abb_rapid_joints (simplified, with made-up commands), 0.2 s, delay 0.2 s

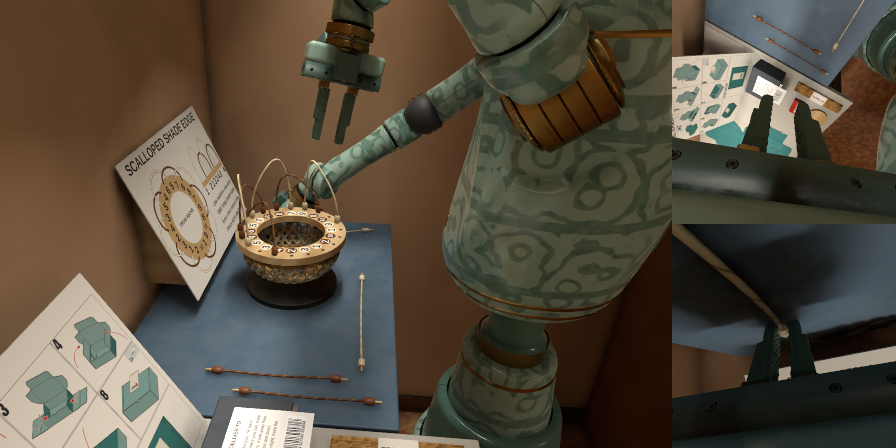R joints 48 28 -80 48 36 -15 -134, 615 -252 16, 69 18 -70, -23 97 2, 11. L joints 144 16 -123 124 145 -86 45, 329 121 416, 11 29 -95, -89 -39 -22, 24. Torso joints 450. Base. Camera 102 841 651, 25 -85 -46, -96 -29 3
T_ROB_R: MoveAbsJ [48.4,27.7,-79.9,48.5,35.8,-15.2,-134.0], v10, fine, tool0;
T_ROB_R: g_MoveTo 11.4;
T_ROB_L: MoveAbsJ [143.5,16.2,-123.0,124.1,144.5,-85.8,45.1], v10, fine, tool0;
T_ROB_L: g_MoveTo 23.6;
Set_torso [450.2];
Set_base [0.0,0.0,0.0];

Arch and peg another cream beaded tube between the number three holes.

T_ROB_R: MoveAbsJ [49.9,28.8,-82.2,50.4,39.4,-16.8,-134.1], v50, fine, tool0;
T_ROB_R: g_MoveTo 0.0;
T_ROB_L: MoveAbsJ [143.6,16.1,-123.0,124.2,144.6,-85.8,45.1], v10, fine, tool0;
Set_base [0.0,0.2,0.0];
